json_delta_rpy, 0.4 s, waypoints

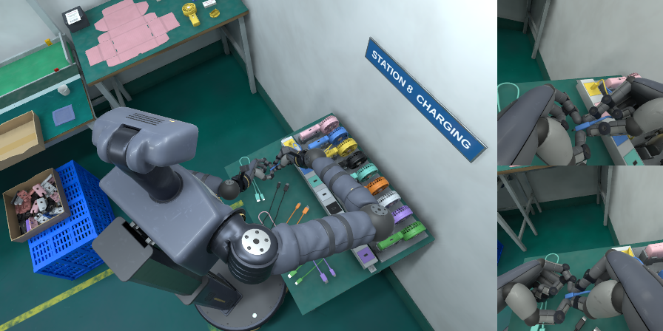R 408 15 114, -55 32 -77, 68 71 -20, 0, tips 12 38 125, 18 53 126, 7 44 64, -10 41 57, -21 40 52. L 401 19 93, 64 -60 -48, -59 -78 20, 4, tips 16 -32 106, 18 -57 108, 7 -45 63, -10 -43 56, -22 -42 51. Base. Camera 19 -386 1224, 26 39 -88, 65 -75 -14

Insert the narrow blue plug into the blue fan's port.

{"right": {"position": {"x": -0.8, "y": 0.4, "z": -0.5}, "thumb": {"thumb_x": 3.8, "thumb_y": 14.9, "thumb_z": -4.5}, "index": {"index_x": 0.4, "index_y": -13.8, "index_z": -5.2}, "middle": {"middle_x": 0.0, "middle_y": 1.0, "middle_z": -1.3}, "ring": {"ring_x": -1.0, "ring_y": 1.2, "ring_z": -1.1}, "little": {"little_x": 0.2, "little_y": 0.4, "little_z": -0.4}}, "left": {"position": {"x": 0.6, "y": -0.3, "z": 0.2}, "rotation": {"roll": 0.0, "pitch": 0.1, "yaw": 0.0}, "grip": 0.18, "thumb": {"thumb_x": 2.3, "thumb_y": 8.8, "thumb_z": 0.3}, "index": {"index_x": -1.0, "index_y": -9.0, "index_z": 0.0}, "middle": {"middle_x": -0.6, "middle_y": 1.4, "middle_z": 9.0}, "ring": {"ring_x": 0.1, "ring_y": 2.1, "ring_z": 5.6}, "little": {"little_x": 0.9, "little_y": 2.2, "little_z": 5.2}}}
